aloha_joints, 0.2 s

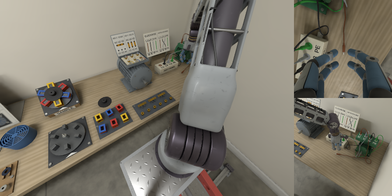R joints 49 40 84 -2 52 111, 723 -500 114, 3 -7 -100, -94 -35 0, 23, tips 19 -20 146, 18 20 147, -18 20 146, -18 -20 147. Torso joints 359. Base. Camera 293 148 525, 53 -35 -78, -55 -84 0
[0.859, 0.694, 1.463, -0.030, 0.912, 1.939, 0.18, 0.019, -0.020, 0.146, 0.018, 0.020, 0.147, -0.018, 0.020, 0.146, -0.018, -0.020, 0.147, 0.359, 0.000, 0.000, 0.000]

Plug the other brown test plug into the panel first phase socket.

[0.861, 0.714, 1.425, -0.021, 0.968, 1.948, 0.18, 0.018, -0.019, 0.147, 0.018, 0.020, 0.147, -0.018, 0.019, 0.146, -0.018, -0.020, 0.147, 0.359, 0.000, 0.000, 0.000]
